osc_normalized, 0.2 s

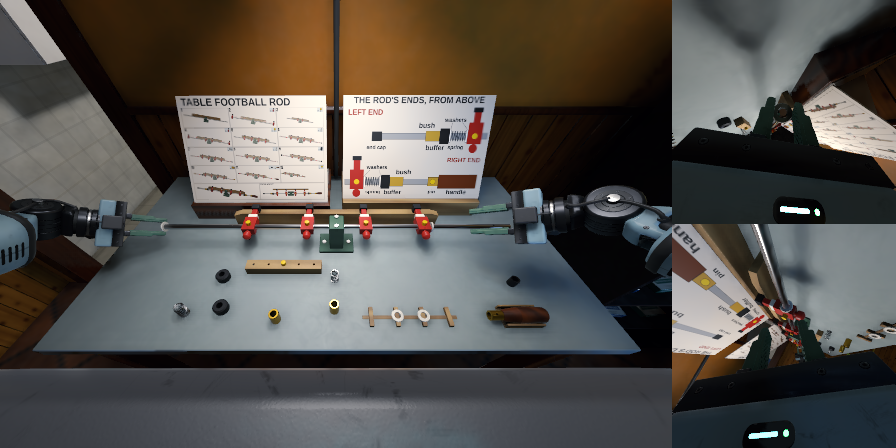R 492 -341 1041, 43 70 -57, -80 1 -60, 38. L 537 485 975, 42 -71 -56, 80 0 60, 25. Base. Head 0 46. Camera 113 0 1429, 69 0 -72, 0 -100 0

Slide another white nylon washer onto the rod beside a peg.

[0.000, 0.000, 0.000, 0.000, 0.000, 0.000, 0.31, 0.000, -0.022, 0.000, 0.000, 0.000, 0.000, 1.00, 0.000, 0.000, 0.000, 0.000, 0.000]
